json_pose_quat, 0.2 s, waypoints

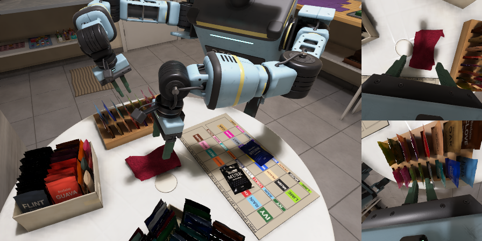R 530 -251 125, -24 14 -96, 84 -46 -28, 19. L 656 -2 105, 12 -16 -98, -58 -81 6, 76. Base. Camera 991 267 570, -64 -39 -66, -52 85 0
{"right": {"position": [0.530, -0.251, 0.125], "rotation": [0.120, -0.852, -0.505, 0.069], "gripper": 0.019}, "left": {"position": [0.656, -0.002, 0.105], "rotation": [0.057, 0.948, -0.302, 0.079], "gripper": 0.076}, "base": [0.000, 0.000, 0.000]}

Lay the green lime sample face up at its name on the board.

{"right": {"position": [0.531, -0.250, 0.124], "rotation": [0.116, -0.854, -0.502, 0.068]}, "left": {"position": [0.633, 0.084, 0.137], "rotation": [0.179, 0.822, -0.532, 0.094]}}
